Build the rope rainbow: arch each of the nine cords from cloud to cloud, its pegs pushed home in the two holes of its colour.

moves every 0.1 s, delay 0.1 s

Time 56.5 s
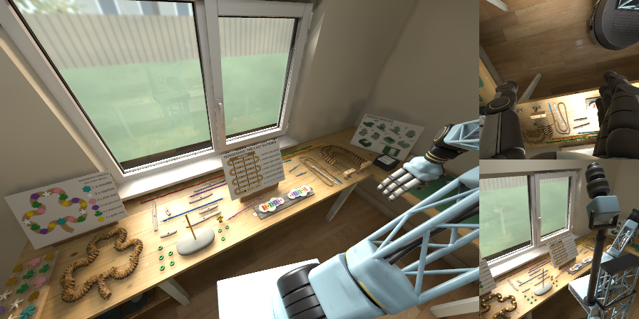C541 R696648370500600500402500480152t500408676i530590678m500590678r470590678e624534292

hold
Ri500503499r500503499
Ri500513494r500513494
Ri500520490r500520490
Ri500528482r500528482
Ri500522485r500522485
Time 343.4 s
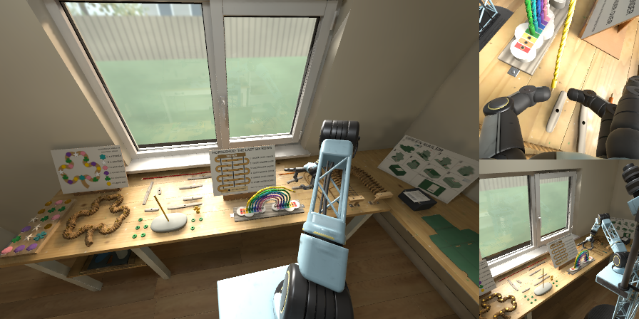C541 R605709430441579480449483584027t500473658i530623659m500524660r470625657e594580372

hold
hold
hold
hold
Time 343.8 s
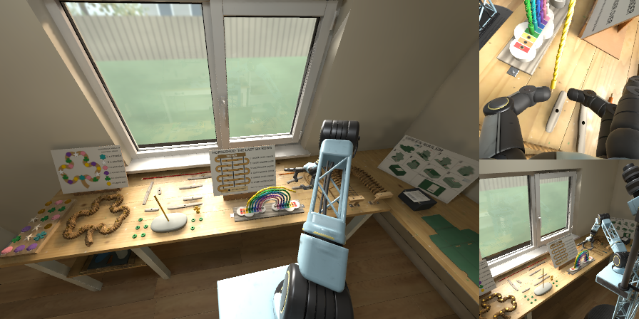C541 R605710430442579481449483584027t500473658i530623659m500524660r470625657e594580372

hold
hold
hold
hold
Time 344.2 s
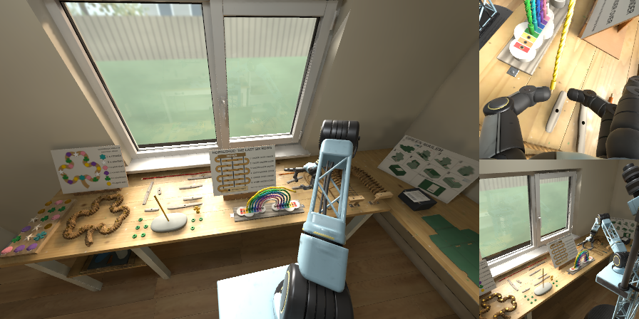C541 R605710430442579481449483584027t500473658i530623659m500524660r470625657e594580372

hold
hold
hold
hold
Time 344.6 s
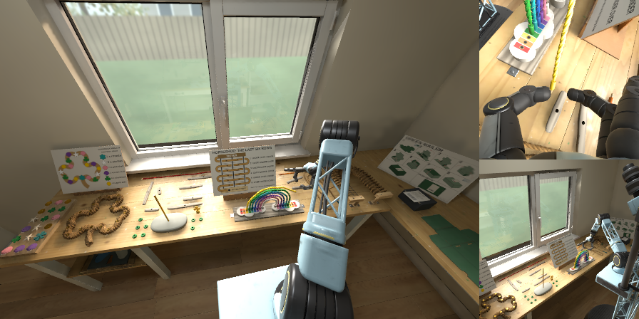C541 R605710430442579481449483584027t500473658i530623659m500524660r470625657e594580372

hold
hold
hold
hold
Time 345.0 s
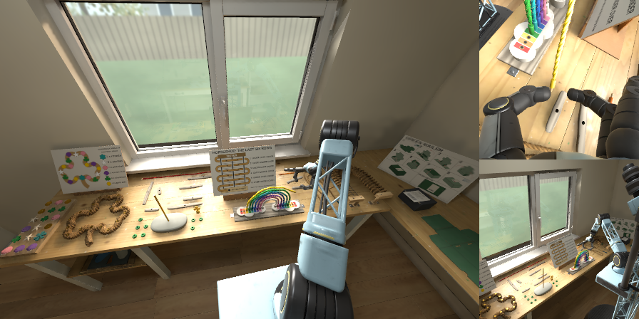C541 R605710430442579481449483584027t500473658i530623659m500524660r470625657e594580372

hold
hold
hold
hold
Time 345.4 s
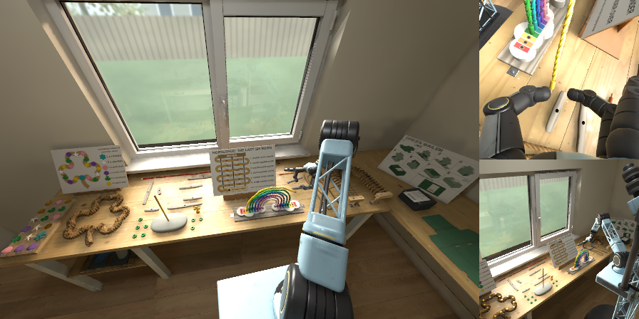C541 R605710430442579481449483584027t500473658i530623659m500524660r470625657e594580372

R498503498
R496506497
R493511495499500501500
R490515493498499501500
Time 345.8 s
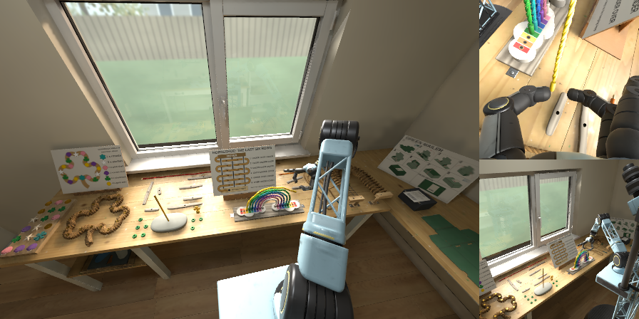C541 R604711429442579481449483584027t500473658i530623659m500524660r470625657e594580372

R488517492
R488516493499499500500
R489514494
R491513496
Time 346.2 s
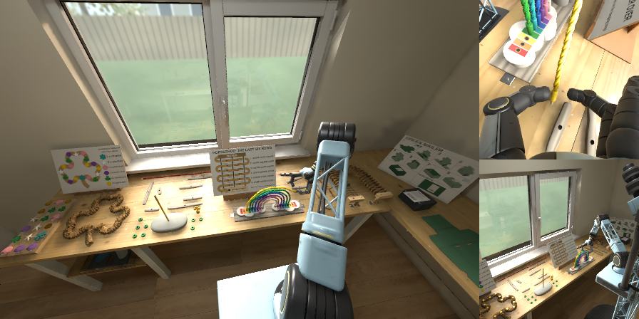C541 R599718426441578478448484584027t500473658i530623659m500524660r470625657e593583374

R493509497
R496505498
R498502499
hold
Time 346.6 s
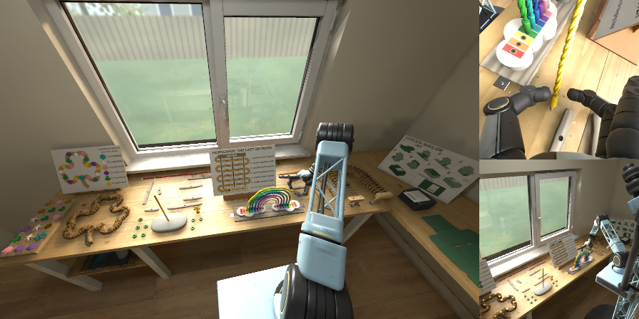C541 R597722425441578478448484584027t500473658i530623659m500524660r470625657e593584375

hold
hold
hold
hold
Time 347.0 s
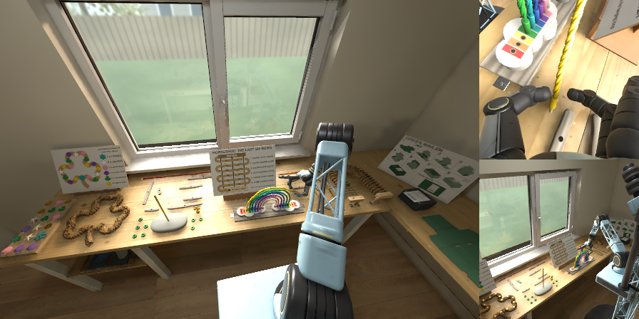C541 R597722425441578478448484584027t500473658i530623659m500524660r470625657e593584375

hold
hold
hold
hold
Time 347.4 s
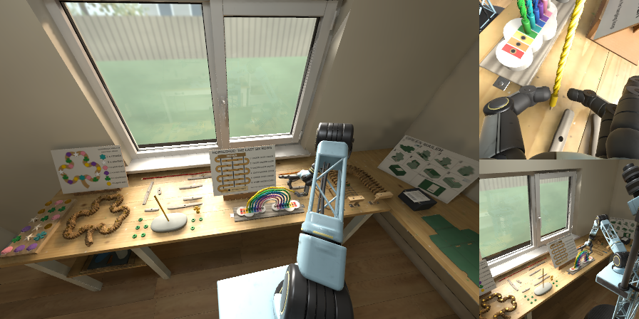C541 R597722425441578478448484584027t500473658i530623659m500524660r470625657e593584375

hold
hold
R500500499499501500500i500502498
R503499498493508499500t500504500m500496500
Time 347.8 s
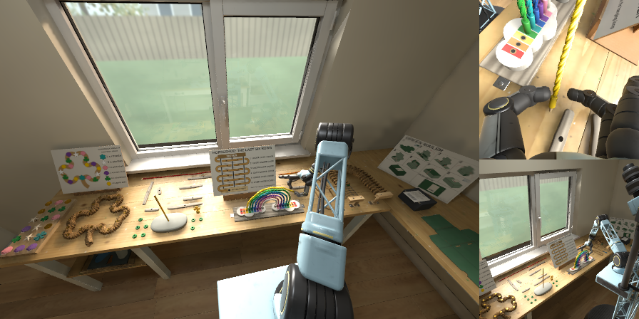C541 R597722425441578478448485584027t500473658i530623659m500524660r470625657e593584375

R505499497488513497500t500505500m500495500e494505505
R504499498491510498500t500505500m500495500e494504504
Rt500504500m500495500
Rt500503500m500495500
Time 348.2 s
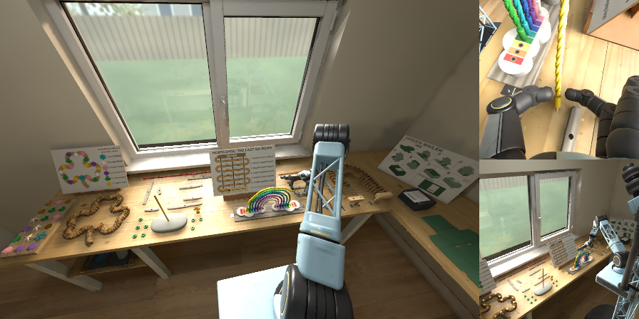C541 R598722424440577477460496592018t500478658i530622659m500520660r470625657e591585376

R500500500500500500500t500503500m500495500
Rt500504500m500495500
Rt500504500m500495500
Rt500504500m500495500
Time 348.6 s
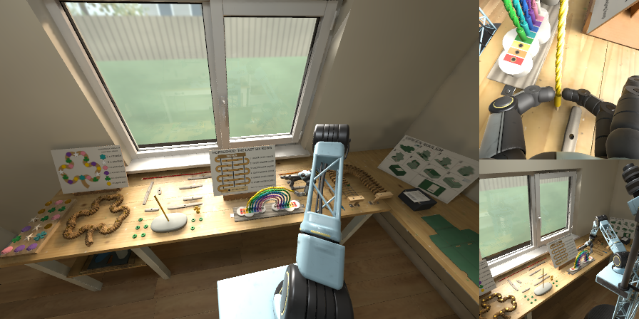C541 R598722424440577477460496592009t500481658i530622659m500514660r470625657e591586376

Rt500504499m500495500
Rt500505499m500495500
Rt500505499m500494499
Rt500502499m500497499
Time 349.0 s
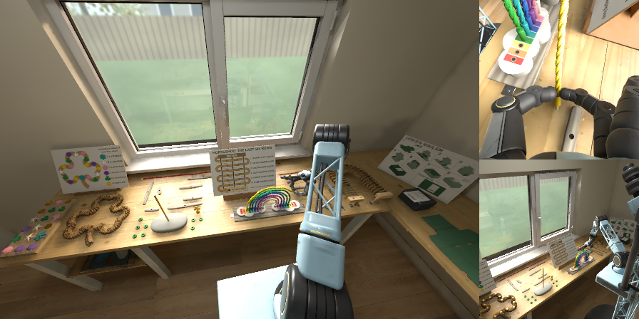C541 R598722424440577477460496592003t500484659i530622659m500511661r470625657e591586376

R500499500t500507495i500501499m500489493r500498502
R498494499500500501500t500513491i500497502m500480486r500495505
R496487498499500502500t500518488i500493505m500473480r500491508
R492477496497502505500t500515491i500491507m500477485r500491507
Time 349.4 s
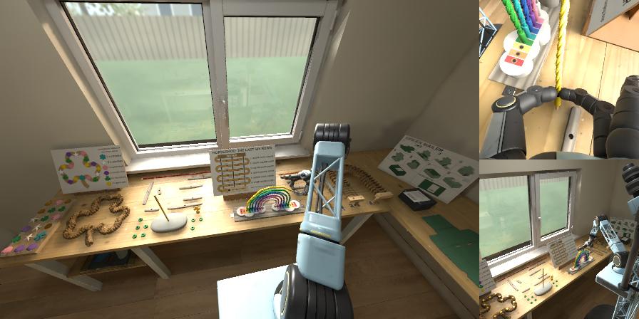C541 R598720424439576477460496592002t500484659i530618662m500510661r470622660e591585376

R489469493496504509500t500511493i500492506m500483489r500492506
R488462488495507513500t500510494i500496503m500485491r500492506
R488459484494511516500t500511493m500482489r500492505
R489464479494515520500t500513492m500480487r500492505e524488483
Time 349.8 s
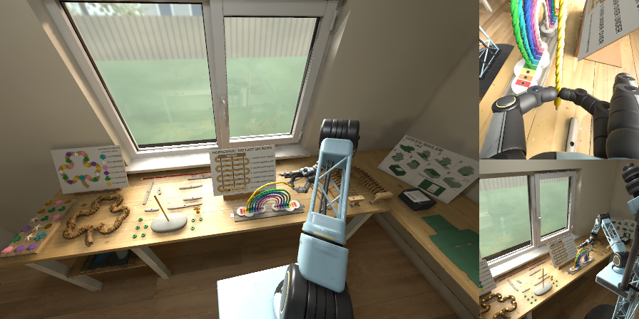C541 R593706420428565478468497595002t500484659i530608670m500510661r470612667e594579372

R491473474495517523500t500514491m500478485r500494504e530494482
R493486471496519525500t500516489m500475483r500493504e538503482
R493496469497520526500t500517488m500473481e543512483
R494508469498519525500r500497501e544523486
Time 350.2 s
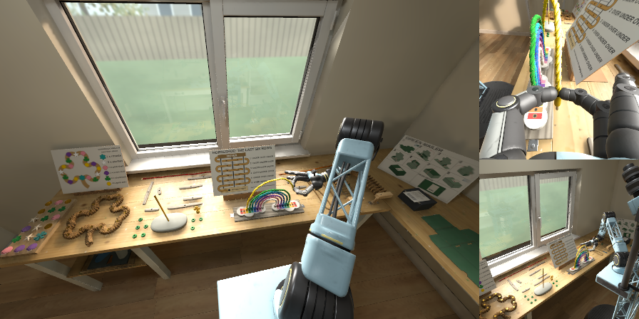C541 R588696409408538495494497600002t500485659i530608670m500510661r470603673e605575364

R494515472500517523500r500498501e542531489
R495519477500513519500t500518488r500497501
R496519483500509514500r500496502
R497515490500505508500
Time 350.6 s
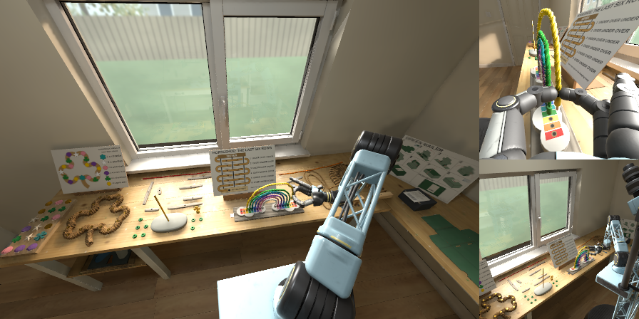C541 R586701399402509516516499599002t500485659i530608670m500510661r470599675e621586360

R498510495500502504500r500497501
R499504498t500516489m500475482r500497501
R499502499t500513492i500498501m500480487r500496501
Rt500510494i500497502m500485491r500495502
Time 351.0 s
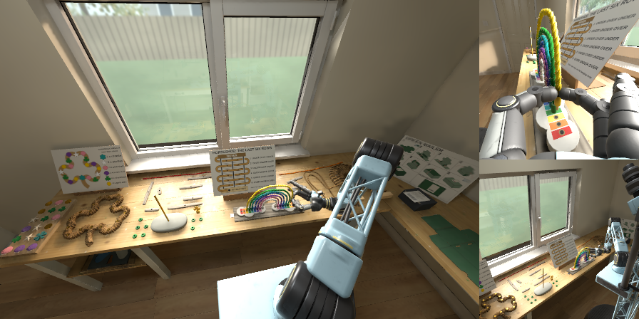C541 R585705397402504520520500598002t500485659i530608670m500510661r470595676e626593359

Rt500509495i500499501r500497501
R501500500i500499500r500500501
R506504498i500501499r500502499
R510508496500501500500
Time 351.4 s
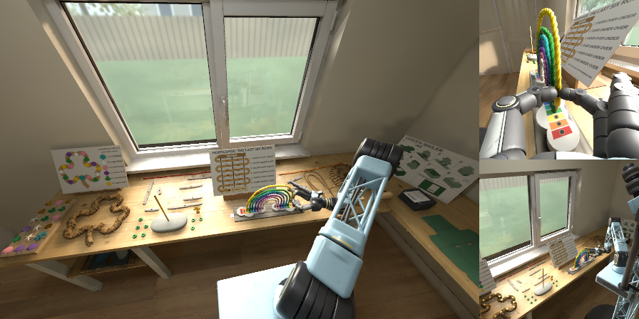C541 R585705397402504519519500598002t500484659i530604673m500510661r470593677e626593359

R506508497
R499505500
R495505502r500501500
R495505502
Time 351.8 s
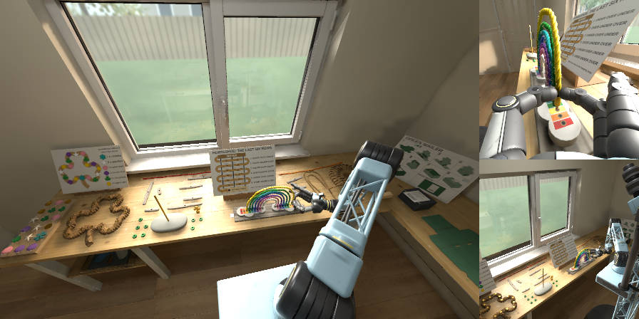C541 R587708396402504520520500598002t500484659i530602674m500510661r470594676e628595359

R496504501
R497503500
R498502500
R498502500
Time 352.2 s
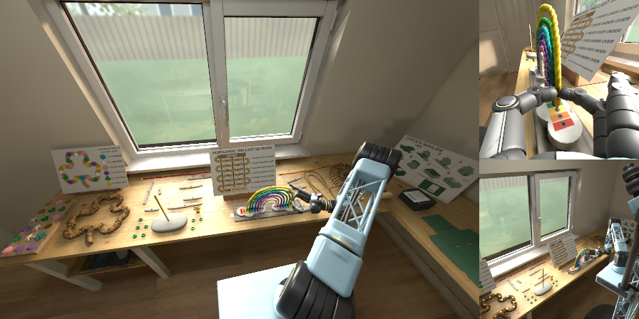C541 R586710397402504520520500598002t500484659i530602674m500510661r470595677e628597359

R499503500
R501504500
R501503500
Rt500511493i500506496m500483489
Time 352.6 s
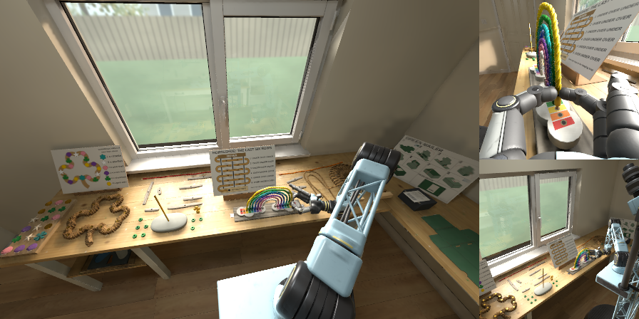C541 R586711397402504520520500598002t500484659i530602674m500510661r470595677e628598360

Rt500513492m500481487
Rt500514491m500478485
Rt500516489m500475482
R501502500500500499500t500518488m500473480
R501503500
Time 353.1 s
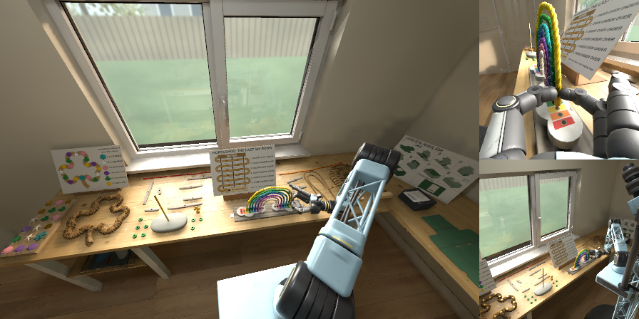C541 R585711397402504520520500598002t500485659i530603673m500510661r470595677e628598360

R501504499500500498500
R501505499499500497500
R501507499
R501509500
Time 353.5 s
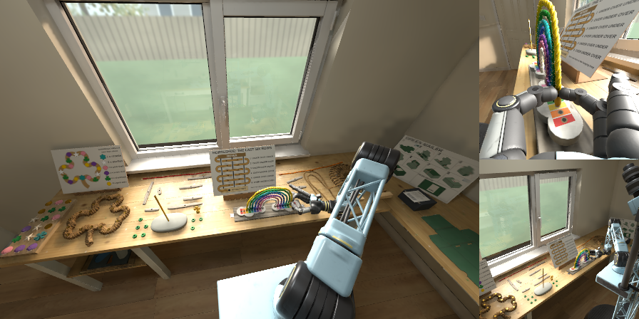C541 R586712397402507520520500598002t500485659i530603673m500510661r470595677e628598360

R502509500
R501507500
hold
hold
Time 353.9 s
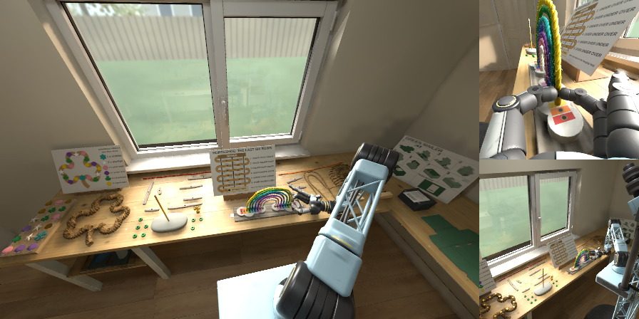C541 R586714397402507520520500598001t500485659i530603673m500510661r470595677e628599361

R501506499t500516489i500504498m500476483r500503498
R501505499t500505494i500508494m500490491r500514492
R501504500t500493499i500515489m500508497r500524485
R500503500t500489499i500512491m500514499
R501501500t500488500i500513490m500516500r500515490e497501503
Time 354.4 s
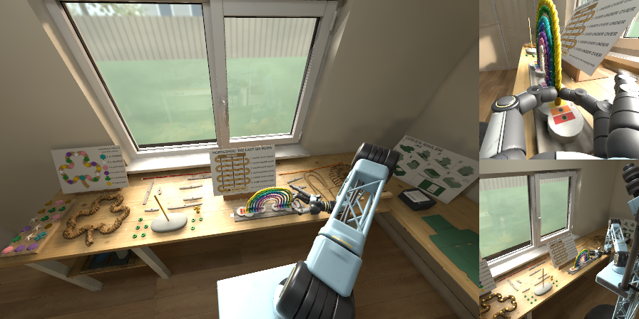C541 R586713397402507520520500598003t500484658i530610669m500510660r470606670e628598360

R502499499t500492500i500510492r500509493e498500502
R503496499t500497500m500504500r500507495
R506496499501499500500
R510494504502495498500m500499500
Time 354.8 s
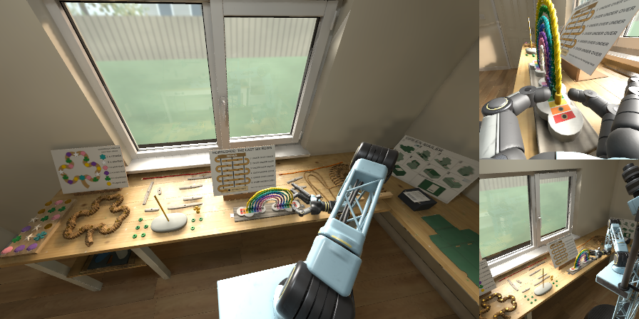C541 R587713396402507520520500598028t500474657i530624658m500525660r470622659e628598360

R512491511504490496500
R511488523508483492500
R510487533511476489500
R506488542513469486500e464504527
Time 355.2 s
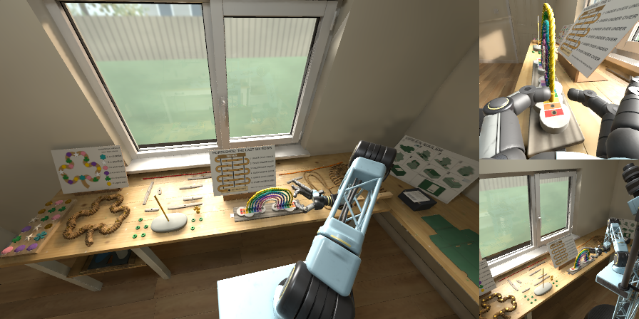C541 R591710401401513507506493600028t500474658i530625657m500525660r470625657e624597362

R503492547514465484500e457510531
R499496549515463484500e454517532
R497498548516463484500
R495502548518463485500
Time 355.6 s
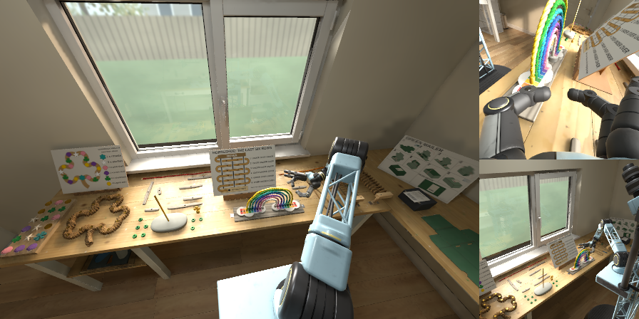C541 R594707419413536465456477587027t500474658i530625657m500524660r470625657e608600374

R494504547519462486500
R494506546521462487500
R494506545522462490500
R494505543524462493500
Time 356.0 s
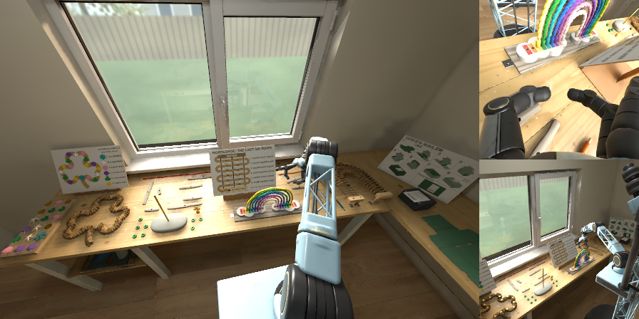C541 R593709438450564441414472542027t500474658i530625657m500524660r470625657e590609384

R495506541525462496500
R495504539525462500500
R496504537524462503500e478475498
R497506533524462505500e486469495
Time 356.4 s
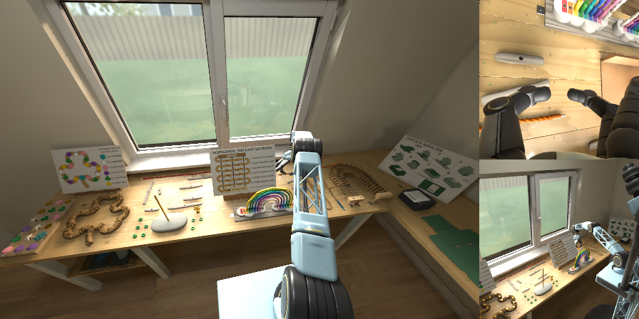C541 R592711456485585450406472481027t500474658i530625657m500524660r470625657e577607387

R497508528524462507500e494466493
R497510521521465508500
R498511515518469508500
R498510509515476506500
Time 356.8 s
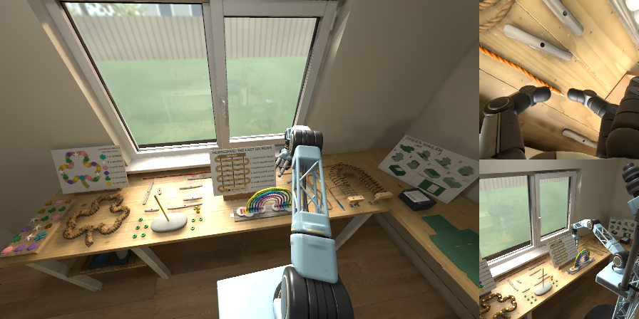C541 R591714469496596474434478428027t500474658i530625657m500524660r470625657e574596385

R499508504511484504500
R499505501506492502500
R499503500502497501500
R500500500
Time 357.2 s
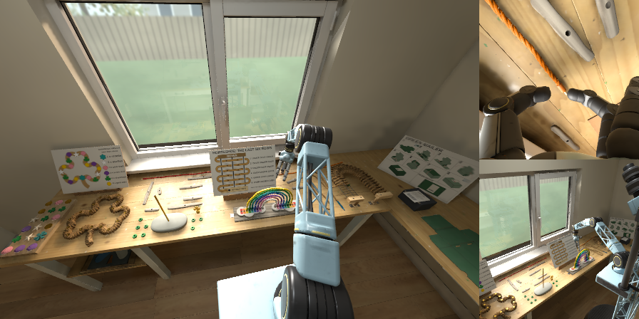C541 R590718471495599488457487411027t500474658i530625657m500524660r470625657e578590382

hold
hold
hold
R500504500
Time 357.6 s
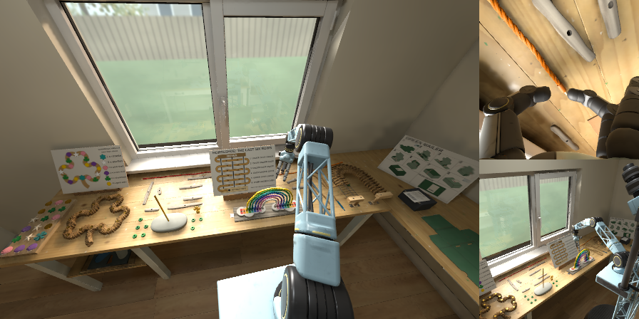C541 R590718471494599488457487411027t500474658i530625657m500524660r470625657e578590382

R501509499500499500500
R501514499
R501517499500499500500
R501517499500499500500
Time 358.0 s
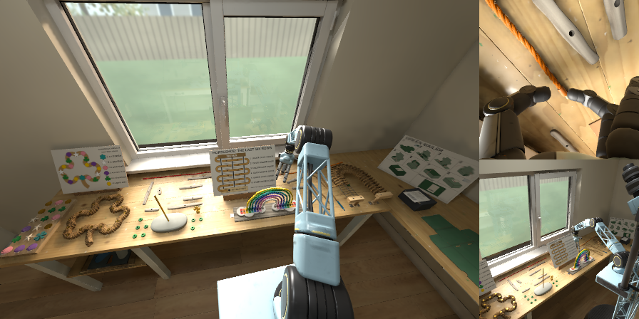C541 R591722471494599488458487410027t500474658i530625657m500524660r470625657e579592383

R501515500
R500510500
R500507500
R500503500
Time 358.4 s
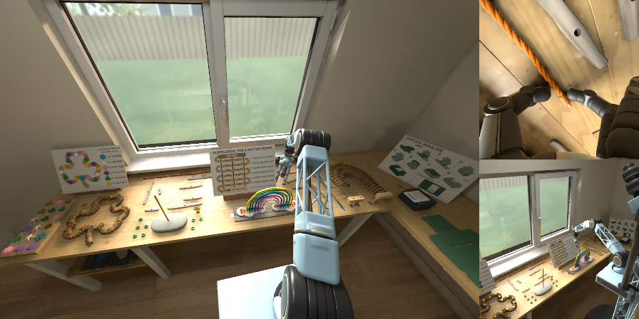C541 R591728471494599488459487410027t500474657i530625657m500524660r470625657e579596384

hold
hold
R500502497t500502501m500497500
R500502495t500503501m500495500
Re506499498
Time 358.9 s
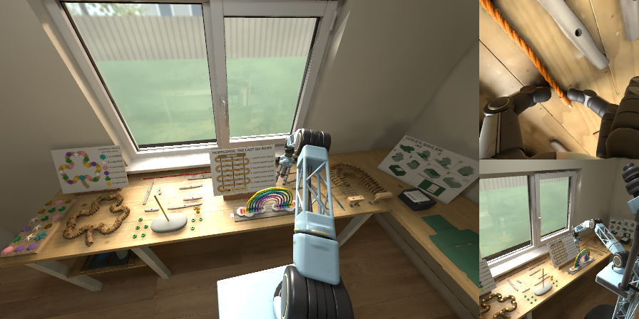C541 R591728471495599488459487410025t500475657i530625657m500523660r470625657e580596384

Rt500503501m500495500
Rt500503501m500495500
Rm500495500
Rt500503500m500495500
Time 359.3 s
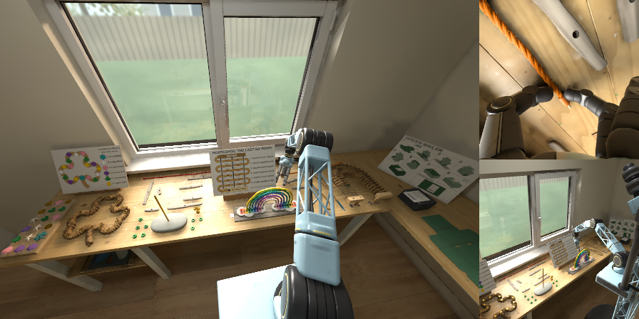C541 R591728470495599488459487410015t500479657i530625657m500517660r470625657e581595383

Rt500503500m500495500
Rt500504500m500501500
Rm500501500
Rt500504501
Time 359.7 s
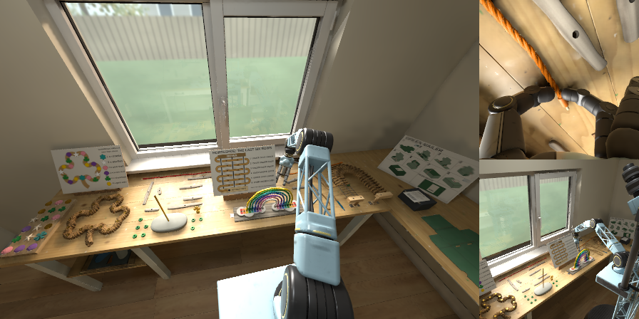C541 R591728470495599488459487410010t500481657i530625657m500514660r470625657e581596383

Rt500504501
Rt500504501
Rt500504500
R500500499t500504500
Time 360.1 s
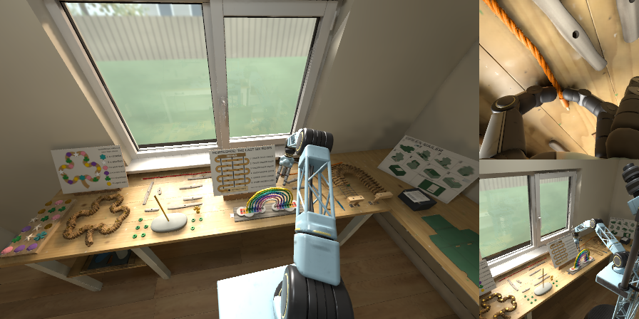C541 R591728470495599488459487410008t500485658i530625657m500516660r470625657e581596383

R500496499t500504500
R500489499t500504500e505493496
R499481499t500505499e504488495
R500475500e502485494
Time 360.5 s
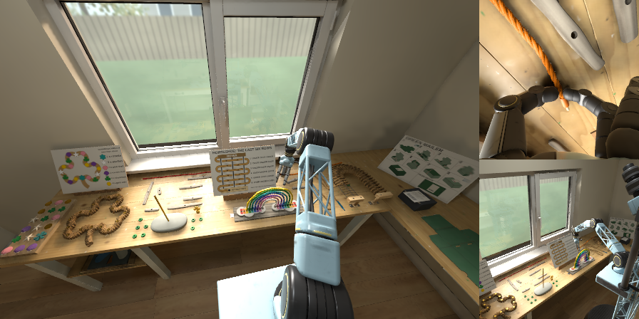C541 R591726470495599488459487410006t500487659i530625657m500517661r470625657e582594382

R500472500t500505499e499483494
R500477500t500505496i500498501m500489495r500498502e498486495
R500483500t500511492i500495504m500480489r500495505
R500492500t500516488i500492507m500472482r500493506
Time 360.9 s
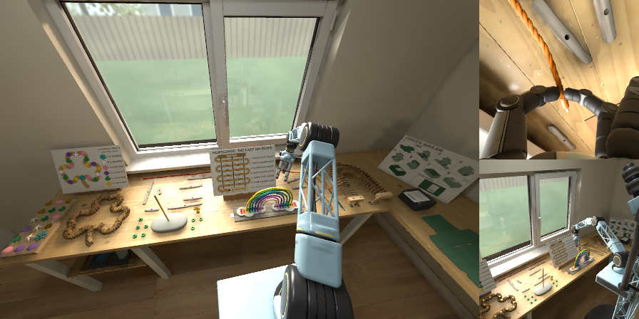C541 R591716470495599488459487410005t500489659i530624658m500518661r470625657e582587380

R500497500i500492506r500492507
Ri500492506r500492506
Ri500492506r500492506
Ri500492505m500476484r500492506
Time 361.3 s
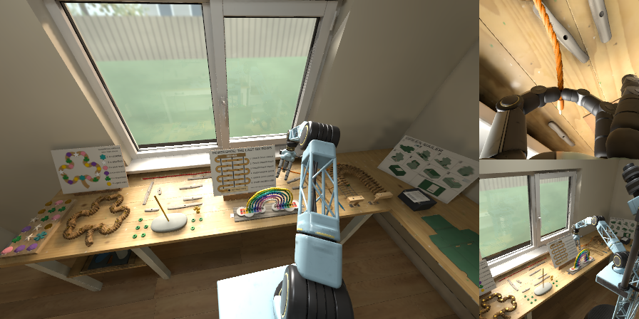C541 R591714470494599488459487410000t500490658i530614666m500514659r470615665e582586380

Ri500492505r500492505
Ri500492505
Ri500492505r500498501
Ri500492504r500496502
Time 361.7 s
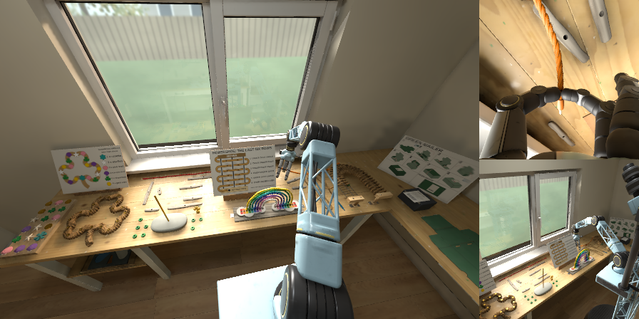C541 R591714470494599488459487410000t500490658i530606671m500514660r470606671e582587380

Ri500495503r500495503
Ri500497501
Ri500497501r500496502
Ri500498501
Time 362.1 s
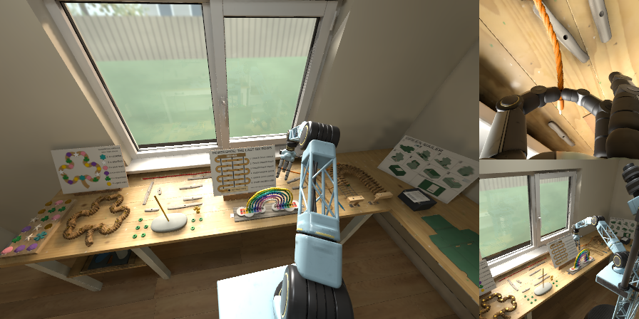C541 R591714470494599488459487410000t500490658i530599675m500514660r470602673e582587380

Ri500497501
Rr500498501
Rr500497501
hold
